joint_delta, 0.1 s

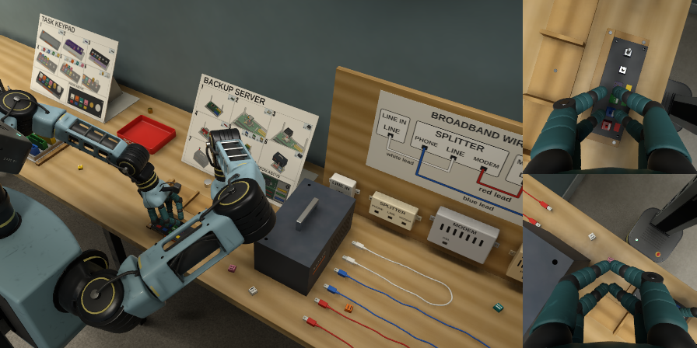R joints 114 31 -122 89 -64 94 103, 454 -199 950, -30 -22 -93, -57 82 -1, 0, tips 19 -6 130, 19 7 130, -19 5 130, -19 -8 131. L joints 96 30 -114 104 -90 46 -91, 457 7 848, 11 -36 -93, -96 -27 -1, 6, tips 19 11 131, 19 -11 131, -19 -14 131, -19 13 131. Torso joints 662. Base. Camera -162 -695 1872, 61 40 -69, 54 -84 0

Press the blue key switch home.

R500500500500500500500501t500502499i500497499m500497498r500503498 L519489477539379499793494t500495500i500505500m500504500r500496500 B500500500
